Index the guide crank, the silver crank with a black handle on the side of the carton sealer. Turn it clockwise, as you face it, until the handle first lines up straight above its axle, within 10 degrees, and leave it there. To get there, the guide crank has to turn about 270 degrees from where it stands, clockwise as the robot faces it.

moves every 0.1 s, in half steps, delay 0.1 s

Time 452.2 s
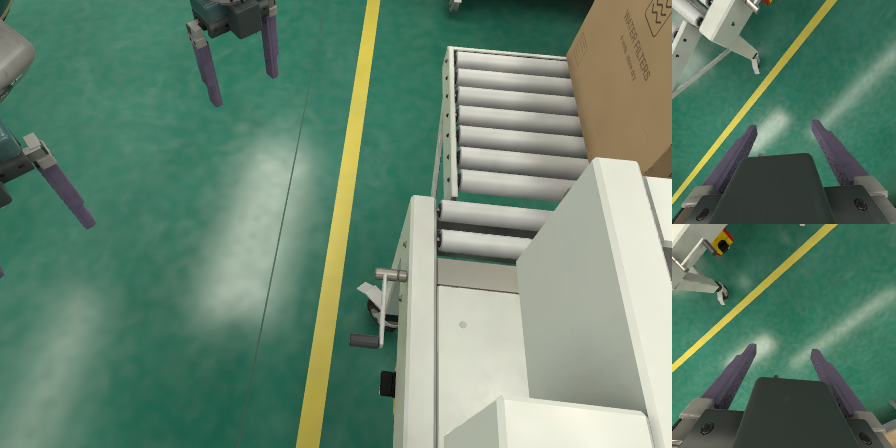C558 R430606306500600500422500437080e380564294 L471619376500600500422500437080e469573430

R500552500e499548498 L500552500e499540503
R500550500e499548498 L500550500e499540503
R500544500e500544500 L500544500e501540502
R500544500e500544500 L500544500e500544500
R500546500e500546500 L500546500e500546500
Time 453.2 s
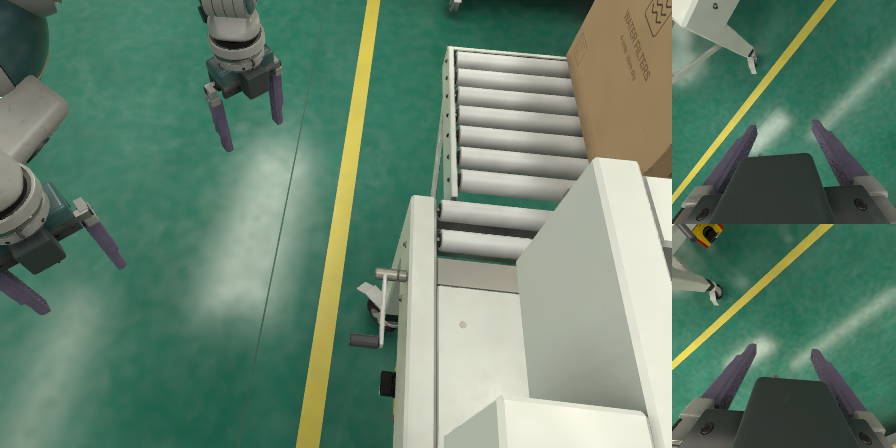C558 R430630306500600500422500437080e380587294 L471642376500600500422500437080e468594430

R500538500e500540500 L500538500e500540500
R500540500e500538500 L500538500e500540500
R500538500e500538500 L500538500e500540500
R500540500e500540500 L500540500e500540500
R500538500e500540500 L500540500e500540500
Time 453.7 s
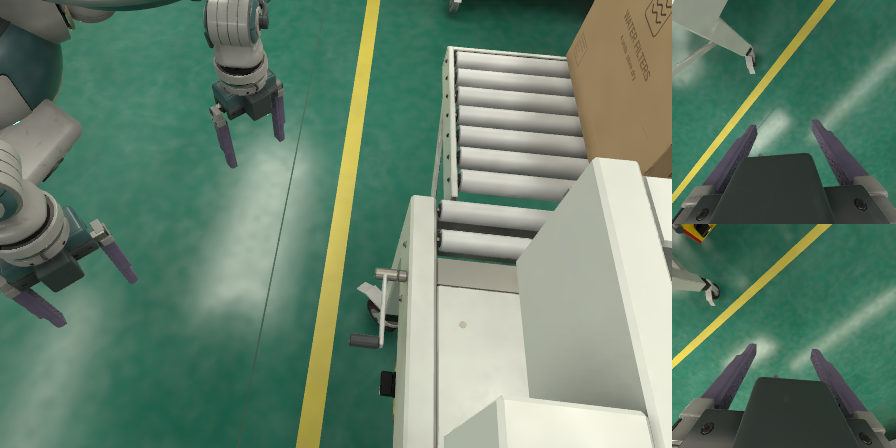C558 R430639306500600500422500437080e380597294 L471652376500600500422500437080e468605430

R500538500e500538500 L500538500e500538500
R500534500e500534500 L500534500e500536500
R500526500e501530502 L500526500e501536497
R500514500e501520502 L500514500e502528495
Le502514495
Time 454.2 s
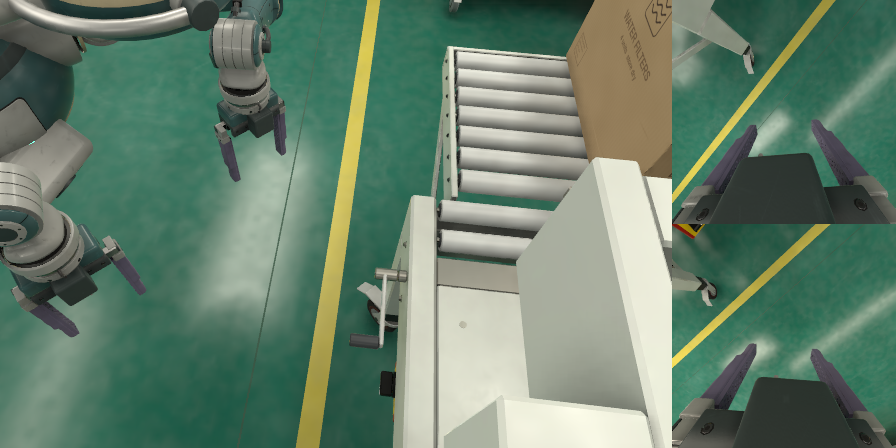C558 R430648306500600500422500437080e380606294 L471660376500600500422500437080e468614430

hold
hold
hold
hold
L508506470497496497471
L517510435494490494500e519550434
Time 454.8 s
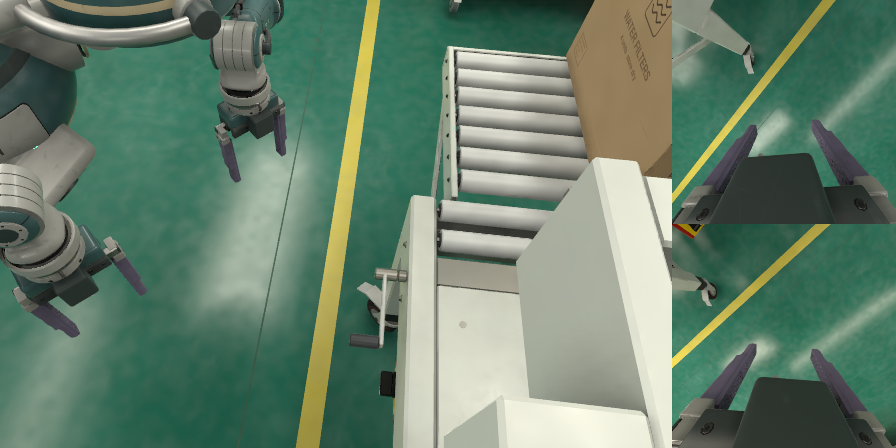C558 R430648306500600500422500437080e380607294 L471660376500600500422500437080e469616430

L527512402490486489500e524540411
L535512388488482485500e522520412
L539512382486480484500e517510416
L542514384483478483500e512496419
L545516385483476481500e505498424
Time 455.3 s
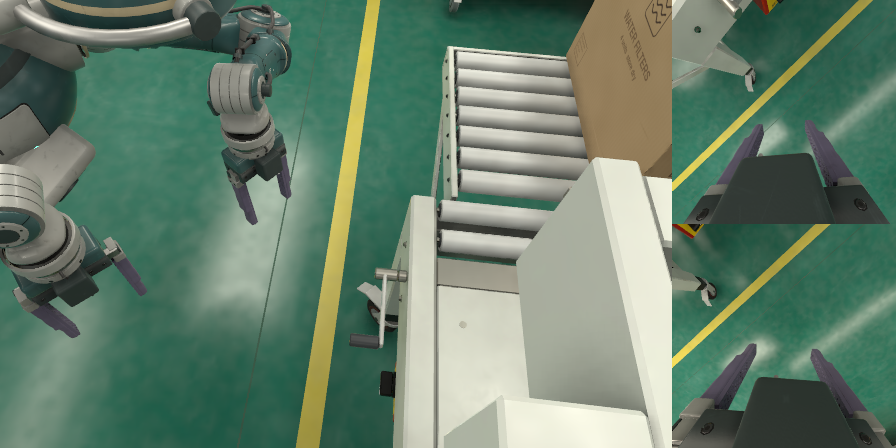C558 R430648306500600500422500437080e380607294 L478663354509599493431502428056e474624409

L549518385481474477500e499504424
L550518389479474476500
L551518397477472476500
L550518413477472476500
L548520426479470476500
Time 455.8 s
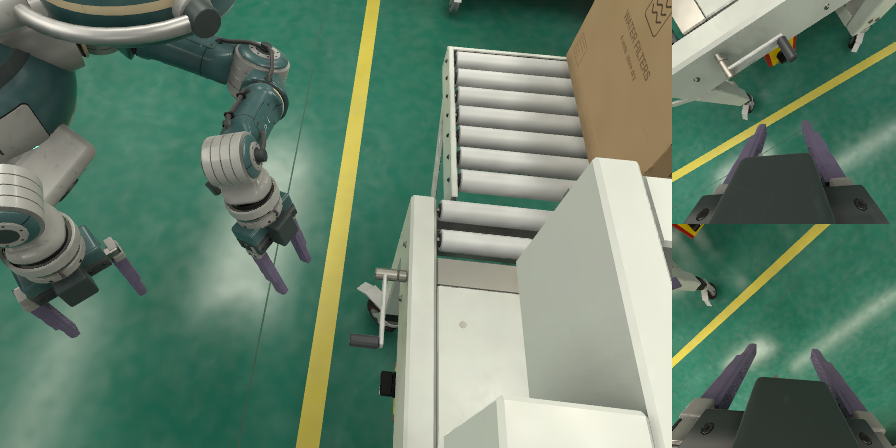C558 R430648306500600500422500437080e380607294 L489667327529594483448501414051e473625390

L548520439479470476500
L546520450479470476500
L546522461479470476500
L544522468479470476500
L545522476479472476500
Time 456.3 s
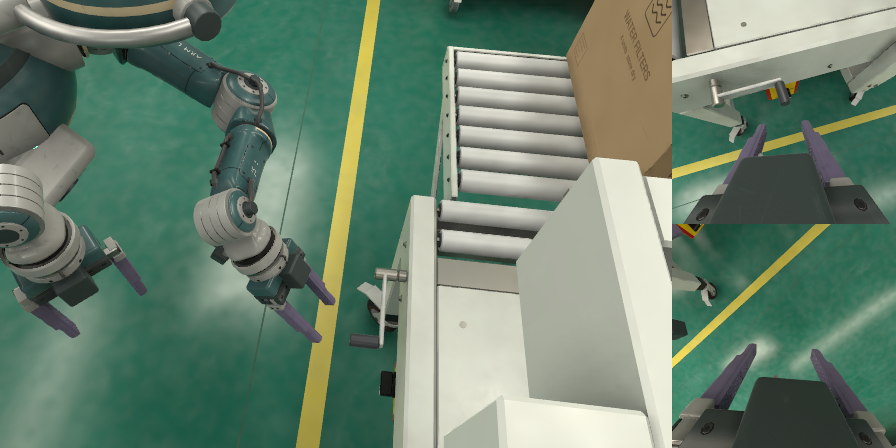C558 R430648306500600500422500437080e380607294 L501672312552583479471493405051e468630380

L545522482479472478500
L546526486483478483500
L545528491490486489500
L530522496
L513510500
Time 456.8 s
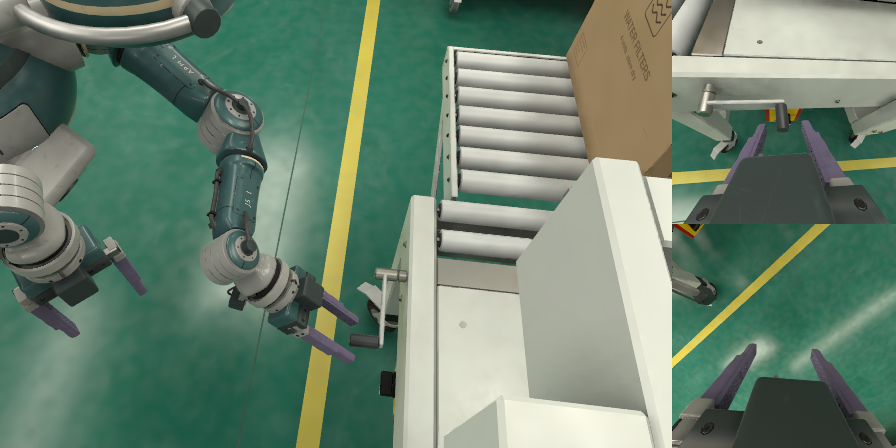C558 R430648306500600500422500437080e380607294 L512677307568570480489483402051e463634374

R500500500
hold
hold
hold
L516512497500500500476
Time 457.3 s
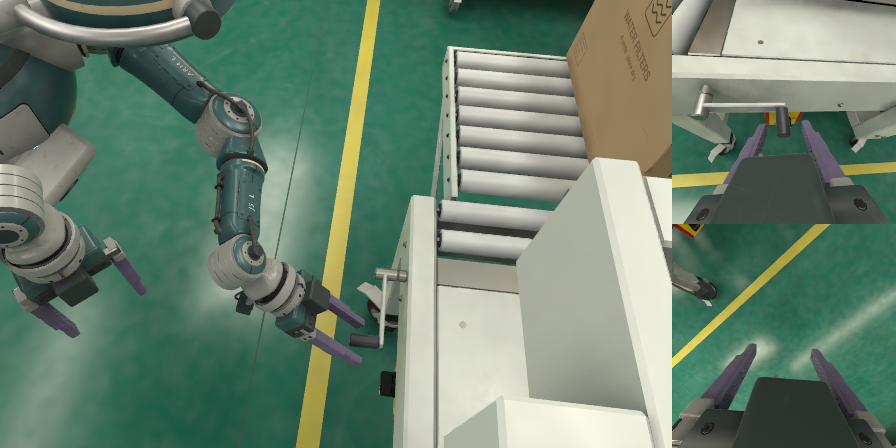C558 R430648306500600500422500437080e380607294 L513678307569570480489483402051e463634373

L528520495500500500463
L524516496
hold
hold
hold
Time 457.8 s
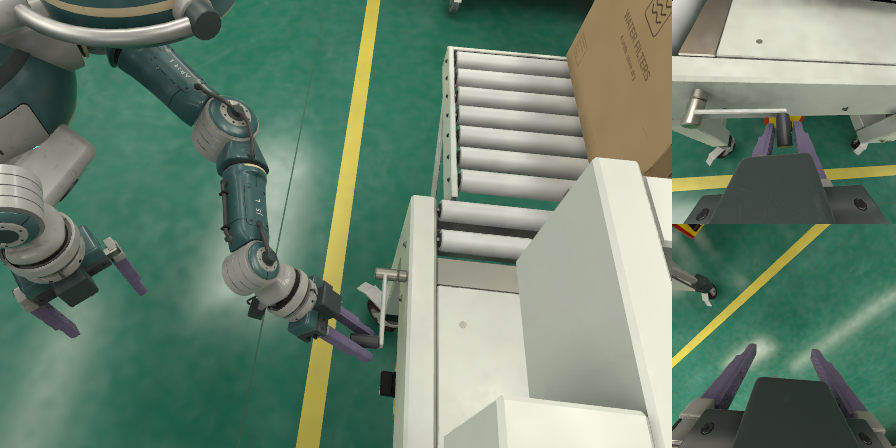C558 R430648306500600500422500437080e380607294 L517681306569570480489483402022e462634371

hold
L500504500
L500516500500500500491
L500532500
L499552504
L500568513
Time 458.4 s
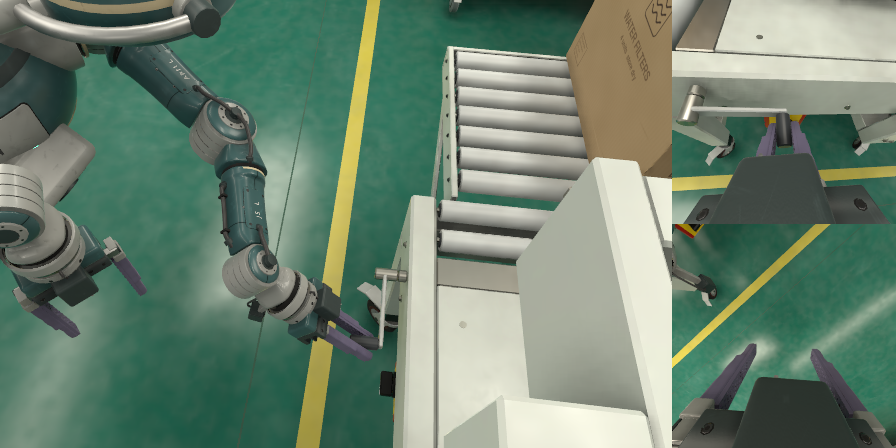C558 R430648306500600500422500437080e380607294 L517684306569570480490483402019e461634371

L502578525
L504584537
L504578549498502501504
L505570557500502500492
L508560565
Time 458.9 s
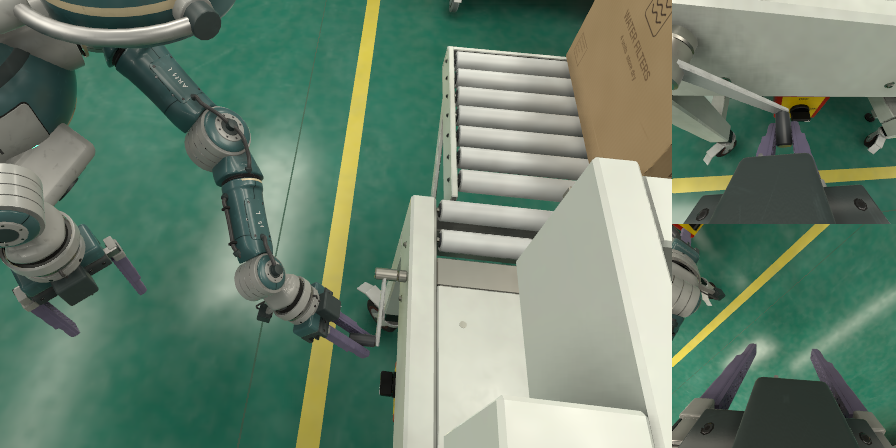C558 R430648307500600500422500437080e380607294 L518702314569569480489483402019e458642374

L509552575
L509542581
L509530588e521504579
L511514592
L511500593
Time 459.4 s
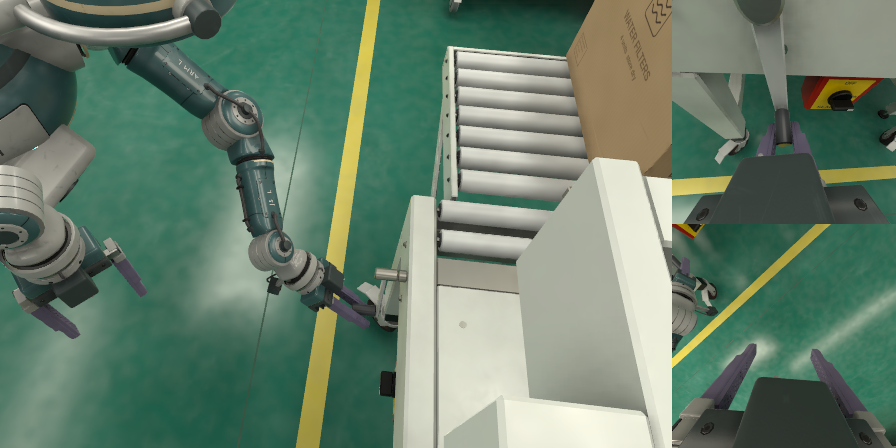C558 R430648306500600500422500437080e380607294 L520713331569569480489482402020e461646391

L513482591
L512464589
L512446583
L513432574
L511422562
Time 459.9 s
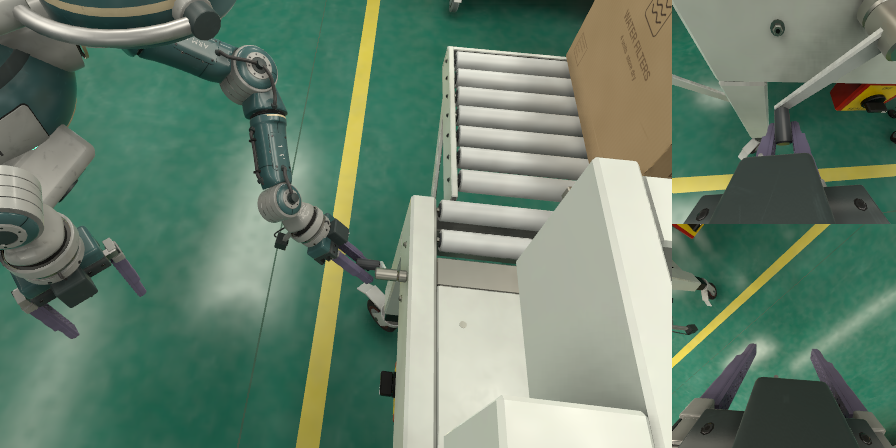C558 R430648306500600500422500437080e380607294 L522707352569570480489483402019e466640411

L511414549
L509406537497500499504
L508400523497500499492
L507398508499500498500
L506398494
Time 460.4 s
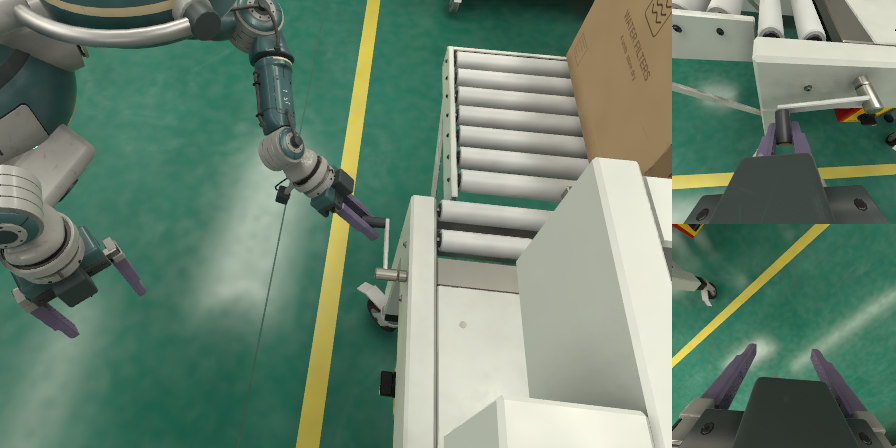C558 R430648306500600500422500437080e380607294 L523687363568571480490483402019e469625425

L504400480
L503404467
L501410453e514496468
L499418441e518504454
L498430429
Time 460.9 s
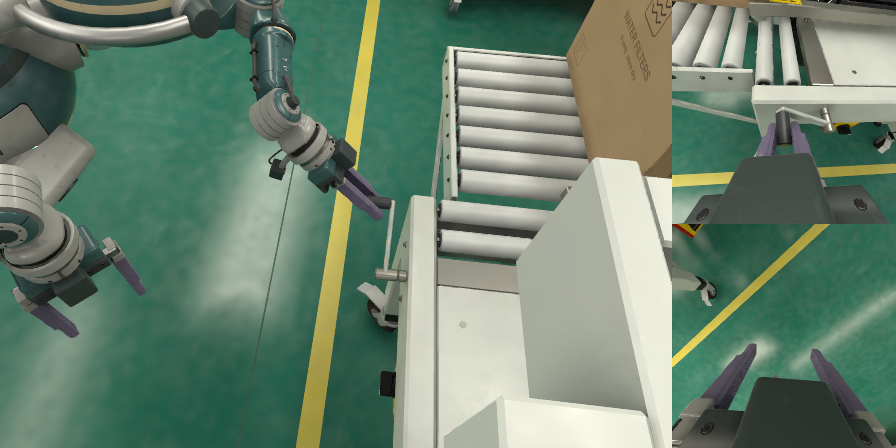C558 R430648306500600500422500437080e380607294 L522664358568571481490483402019e471619424

L496440421
L495456419
L496470423
L497482436
L498490452
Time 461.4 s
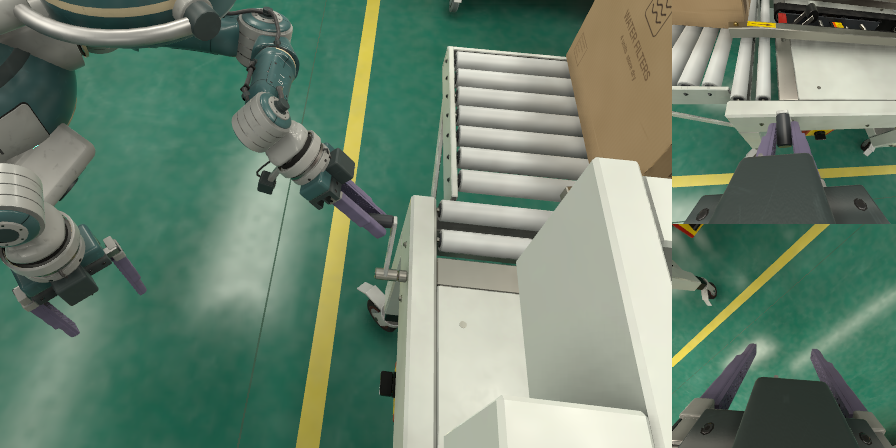C558 R430648307500600500422500437080e380607294 L521652341569570481490483402019e475623406

L499496473
hold
hold
hold
L502498495498502501516
hold
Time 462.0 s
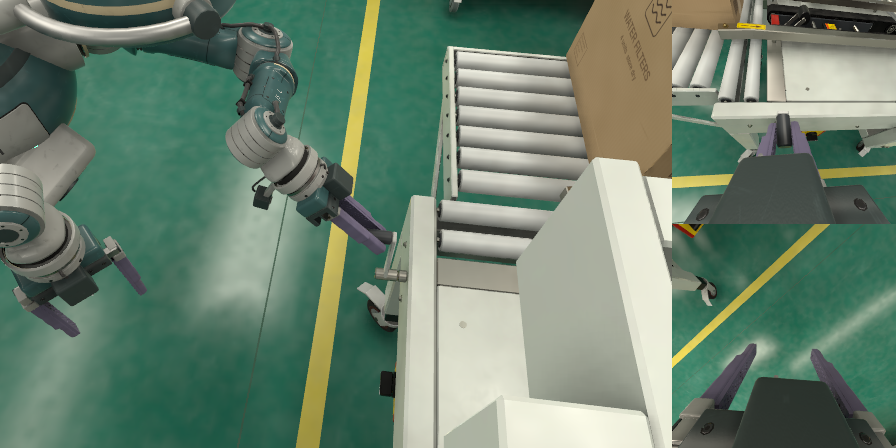C558 R430648307500600500422500437080e380607294 L520651335569570481490483402019e475623400

hold
hold
L501498497
L498500501500500500500
L482506502501500502540
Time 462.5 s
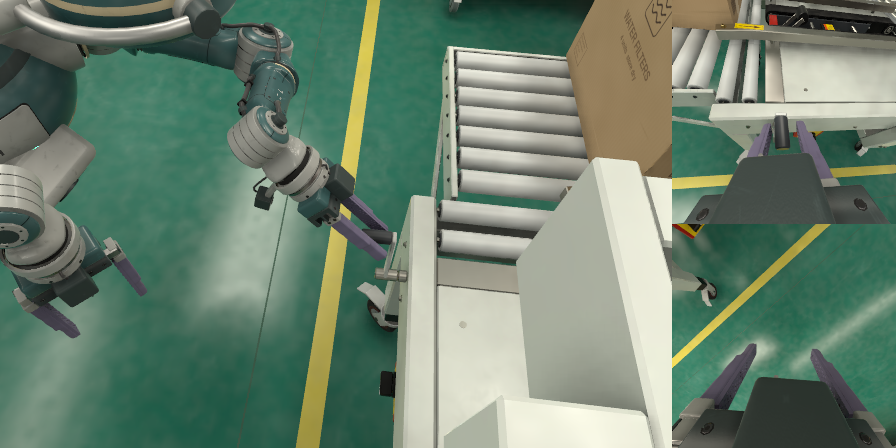C558 R430648306500600500422500437080e380607294 L521651334569570480489482402035e475623400

L455514503501502508540
L421522504502502512536
L398528506501502516500
L394530505502502518500
L405528506501504516500
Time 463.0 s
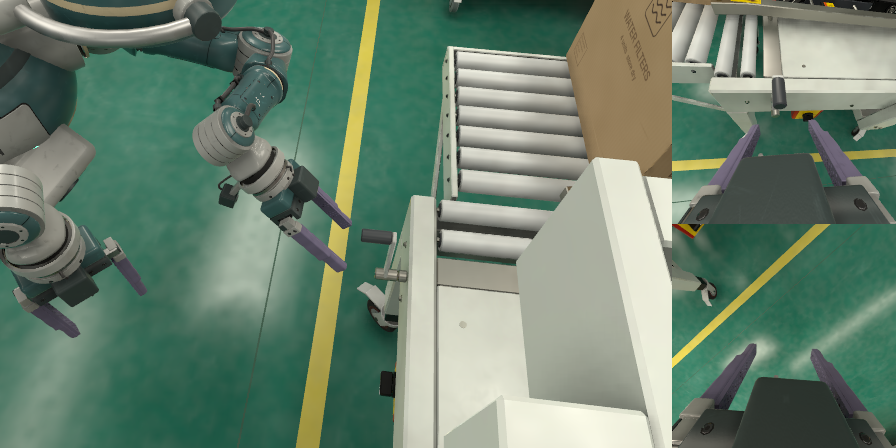C558 R430648306500600500422500437080e380607294 L504655335562575479489482402076e474625401

L434520504502502512500
L467510503
hold
L500500500
hold
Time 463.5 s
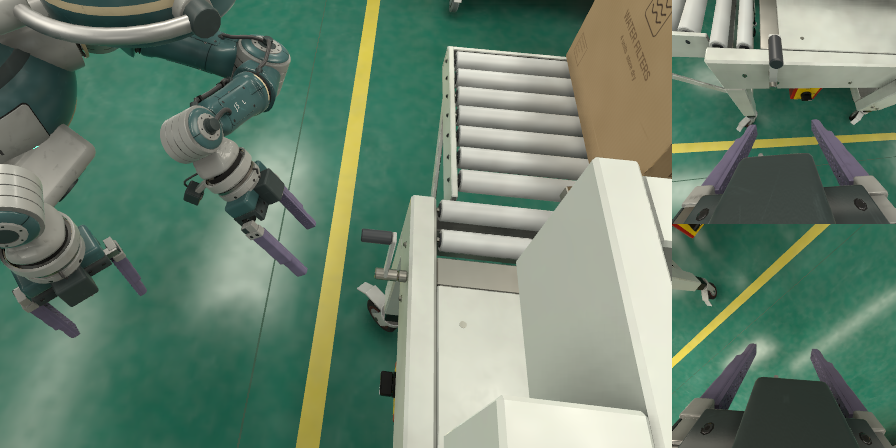C558 R430648306500600500422500437080e380607294 L493659336557579479489482402080e473628400

hold
hold
hold
hold
hold
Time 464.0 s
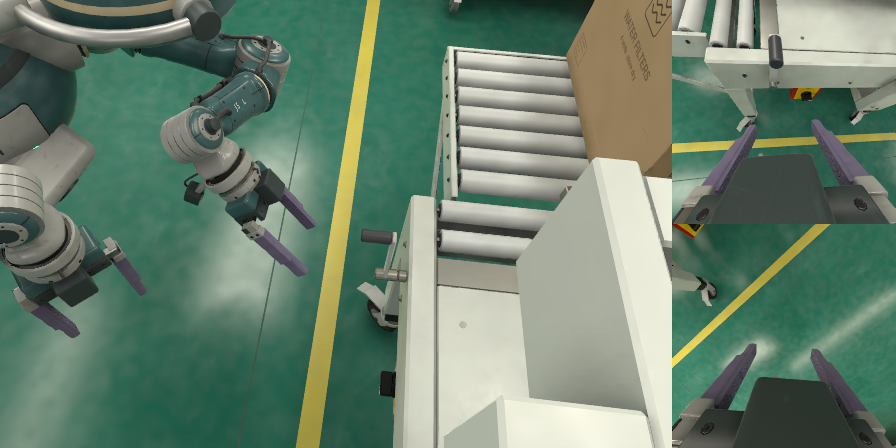C558 R430648306500600500422500437080e380607294 L493659336557580479489482402080e473628399

hold
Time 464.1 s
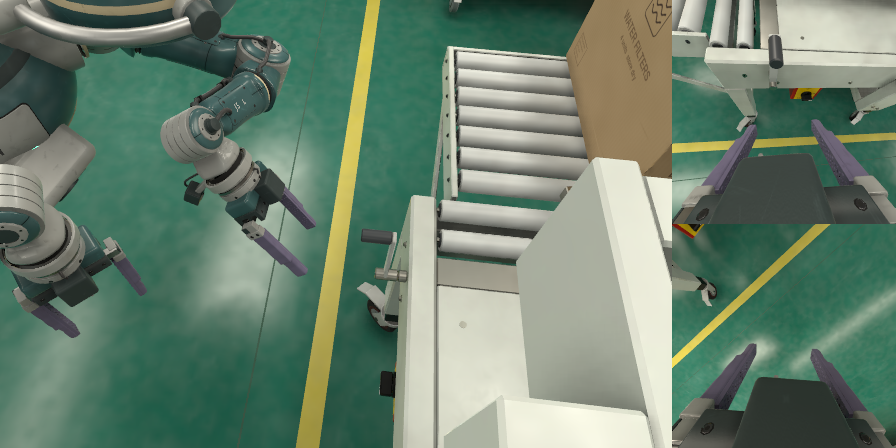C558 R430648306500600500422500437080e380607294 L493659336557580479489482402080e473628399

hold
hold
hold
hold
hold
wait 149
done
